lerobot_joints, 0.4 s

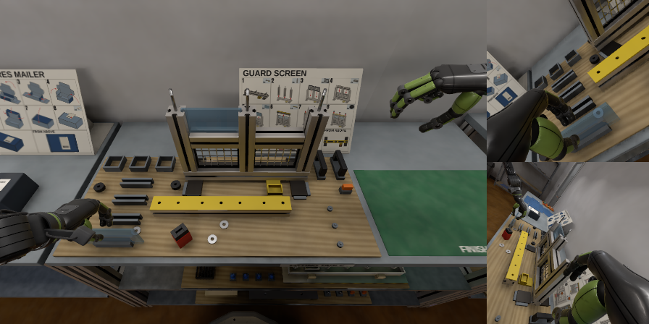R joints 82 75 -65 85 135 -76 -60, 464 -340 344, 12 32 -94, 33 88 34, 53, tips 15 13 124, 23 81 125, 6 80 125, -10 40 66, -21 39 60. L joints 50 95 -83 134 30 -43 68, 340 351 97, 0 0 -100, -100 1 0, 21, tips 15 -29 124, 24 -65 125, 7 -65 126, -10 -40 66, -21 -39 60. Torso joints 459. Base. Head 0 49. Camera 100 0 625, 66 0 -75, 0 -100 0
{"right_j1.pos": 81.5, "right_j2.pos": 75.5, "right_j3.pos": -65.2, "right_j4.pos": 85.0, "right_j5.pos": 135.3, "right_j6.pos": -76.2, "right_j7.pos": -59.9, "right_grip.pos": 55, "right_thumb_x.pos": 14.9, "right_thumb_y.pos": 12.6, "right_thumb_z.pos": 124.3, "right_index_x.pos": 23.4, "right_index_y.pos": 80.9, "right_index_z.pos": 125.4, "right_middle_x.pos": 5.9, "right_middle_y.pos": 80.5, "right_middle_z.pos": 125.4, "right_ring_x.pos": -9.7, "right_ring_y.pos": 40.1, "right_ring_z.pos": 66.1, "right_little_x.pos": -21.5, "right_little_y.pos": 39.5, "right_little_z.pos": 59.6, "left_j1.pos": 49.7, "left_j2.pos": 95.1, "left_j3.pos": -82.8, "left_j4.pos": 134.4, "left_j5.pos": 29.6, "left_j6.pos": -42.9, "left_j7.pos": 67.7, "left_grip.pos": 22, "left_thumb_x.pos": 15.2, "left_thumb_y.pos": -29.1, "left_thumb_z.pos": 124.3, "left_index_x.pos": 23.9, "left_index_y.pos": -64.8, "left_index_z.pos": 125.4, "left_middle_x.pos": 6.6, "left_middle_y.pos": -65.0, "left_middle_z.pos": 125.5, "left_ring_x.pos": -9.8, "left_ring_y.pos": -40.4, "left_ring_z.pos": 65.7, "left_little_x.pos": -21.0, "left_little_y.pos": -39.3, "left_little_z.pos": 59.6, "t1.pos": 458.8, "forward.pos": 0.0, "left.pos": 0.0, "turn_left.pos": 0.0, "pan.pos": 0.0, "tilt.pos": 48.7}

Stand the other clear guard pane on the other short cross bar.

{"right_j1.pos": 81.5, "right_j2.pos": 75.4, "right_j3.pos": -65.2, "right_j4.pos": 85.0, "right_j5.pos": 135.3, "right_j6.pos": -76.2, "right_j7.pos": -59.9, "right_grip.pos": 56, "right_thumb_x.pos": 14.7, "right_thumb_y.pos": 12.7, "right_thumb_z.pos": 124.3, "right_index_x.pos": 23.4, "right_index_y.pos": 81.1, "right_index_z.pos": 125.4, "right_middle_x.pos": 5.9, "right_middle_y.pos": 80.3, "right_middle_z.pos": 124.9, "right_ring_x.pos": -9.8, "right_ring_y.pos": 40.2, "right_ring_z.pos": 66.3, "right_little_x.pos": -21.1, "right_little_y.pos": 39.5, "right_little_z.pos": 59.0, "left_j1.pos": 49.0, "left_j2.pos": 94.2, "left_j3.pos": -83.7, "left_j4.pos": 133.6, "left_j5.pos": 27.2, "left_j6.pos": -42.5, "left_j7.pos": 69.3, "left_grip.pos": 22, "left_thumb_x.pos": 15.2, "left_thumb_y.pos": -29.6, "left_thumb_z.pos": 124.0, "left_index_x.pos": 23.8, "left_index_y.pos": -64.8, "left_index_z.pos": 125.3, "left_middle_x.pos": 6.6, "left_middle_y.pos": -65.1, "left_middle_z.pos": 125.5, "left_ring_x.pos": -9.8, "left_ring_y.pos": -40.2, "left_ring_z.pos": 65.5, "left_little_x.pos": -20.8, "left_little_y.pos": -39.3, "left_little_z.pos": 59.7, "t1.pos": 458.8, "forward.pos": 0.2, "left.pos": 0.1, "turn_left.pos": 0.0, "pan.pos": 0.0, "tilt.pos": 48.6}
